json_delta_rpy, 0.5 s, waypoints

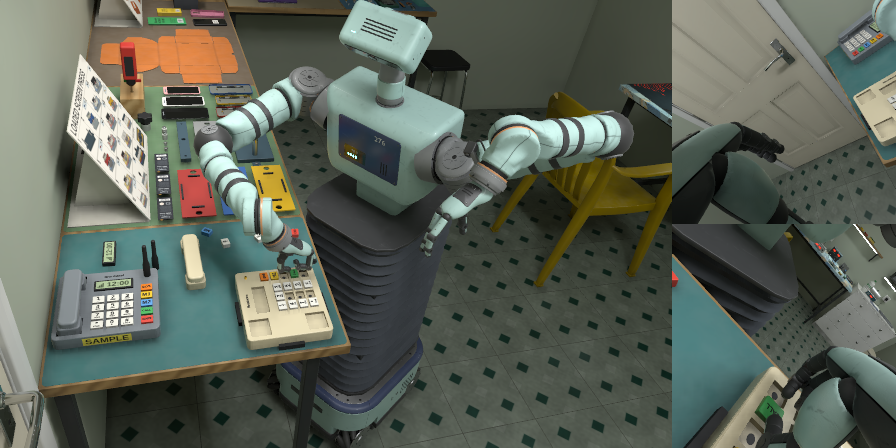R 409 53 41, 2 -1 -100, -83 56 -2, 11, tips 15 22 91, 15 55 92, 5 36 61. L 378 361 313, 0 0 -100, -98 19 0, 81, tips 13 10 103, 18 -89 104, 3 -90 105. Base. Camera 1148 662 933, -65 -45 -61, -64 76 11

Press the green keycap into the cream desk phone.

{"right": {"position": {"x": 1.1, "y": -1.2, "z": 0.1}, "rotation": {"roll": 0.6, "pitch": 1.2, "yaw": 0.0}, "grip": 0.02, "thumb": {"thumb_x": 0.0, "thumb_y": 5.9, "thumb_z": 0.1}, "index": {"index_x": 1.0, "index_y": -6.8, "index_z": 0.0}, "middle": {"middle_x": 0.0, "middle_y": 0.5, "middle_z": 1.7}}, "left": {"position": {"x": -0.1, "y": -0.2, "z": 0.1}, "index": {"index_x": 0.1, "index_y": 0.0, "index_z": 0.0}}}
